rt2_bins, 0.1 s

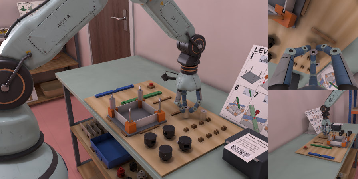R 508 -190 54, 0 0 -100, 96 -27 0, 18, tips 0 -16 146, 15 9 146, -16 9 146. Base. Camera -223 -582 517, 67 60 -42, 66 -75 -3

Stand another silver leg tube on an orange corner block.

0 124 132 142 128 128 128 249 128 128 128 128 128 128 128 128 128 128 128 128
